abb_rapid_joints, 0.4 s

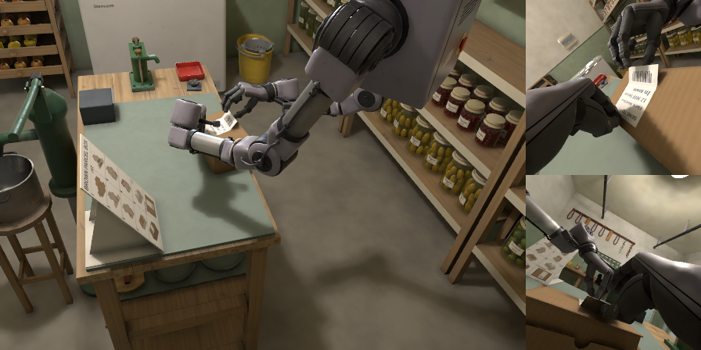R joints 8 0 56 -75 61 69, 512 -46 945, 35 71 -61, 42 46 78, 26, tips 15 22 125, 22 63 125, 5 63 125, -11 40 65, -27 38 59. L joints 19 0 59 -129 56 103, 559 47 900, 14 -21 -97, -54 80 -25, 0, tips 15 -46 122, 21 -53 126, 5 -48 124, -12 -43 56, -28 -40 51. Torso joints 599. Base. Camera -216 912 1726, 39 -64 -66, -82 -56 6
T_ROB_R: MoveAbsJ [8.3,0.3,56.3,-75.5,60.8,68.9], vmax, fine, tool0;
T_ROB_R: g_MoveTo 26.2;
T_ROB_R: Set_thumb [15.1,22.2,124.7];
T_ROB_R: Set_index [21.9,63.4,125.1];
T_ROB_R: Set_middle [5.0,63.4,125.3];
T_ROB_R: Set_ring [-11.3,40.0,65.2];
T_ROB_R: Set_little [-27.1,37.6,58.7];
T_ROB_L: MoveAbsJ [19.1,-0.4,59.1,-128.8,56.3,102.6], vmax, fine, tool0;
T_ROB_L: g_MoveTo 0.0;
T_ROB_L: Set_thumb [15.3,-46.3,122.2];
T_ROB_L: Set_index [20.9,-53.4,126.1];
T_ROB_L: Set_middle [5.0,-48.1,124.0];
T_ROB_L: Set_ring [-11.8,-43.2,56.2];
T_ROB_L: Set_little [-27.8,-40.4,51.3];
Set_torso [598.9];
Set_base [0.0,0.0,0.0];

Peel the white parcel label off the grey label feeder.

T_ROB_R: MoveAbsJ [16.6,6.4,51.2,-73.1,63.9,73.7], vmax, fine, tool0;
T_ROB_R: g_MoveTo 19.7;
T_ROB_R: Set_thumb [15.3,29.5,123.5];
T_ROB_R: Set_index [21.9,63.5,125.8];
T_ROB_R: Set_middle [5.0,63.3,125.4];
T_ROB_R: Set_ring [-11.5,39.9,65.3];
T_ROB_R: Set_little [-27.1,37.7,59.5];
T_ROB_L: MoveAbsJ [19.0,-0.3,58.6,-129.0,56.0,102.3], vmax, fine, tool0;
T_ROB_L: Set_thumb [17.6,-60.1,116.1];
T_ROB_L: Set_index [19.8,-40.5,120.7];
T_ROB_L: Set_middle [5.0,-41.9,120.7];
T_ROB_L: Set_ring [-11.7,-43.3,56.2];
T_ROB_L: Set_little [-27.8,-40.4,50.3];
